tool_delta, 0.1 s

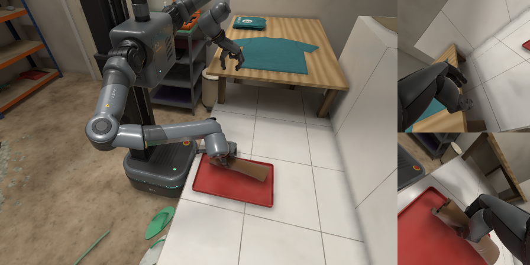R 105 715 568, 19 98 -7, 35 0 94, 10, tips 16 28 123, 24 53 125, 6 56 124, -14 43 56. L 140 466 930, 3 100 9, -100 2 9, 43, tips 17 -17 124, 26 -76 124, 6 -76 125, -13 -40 66. Base. Camera 770, -2 69 72, 100 2 0

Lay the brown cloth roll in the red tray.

R500477512501508501490t503518495i499490496m500493496r500499501 L500500500500500500501t500500500i500500500m500499499r500500500 B500500500
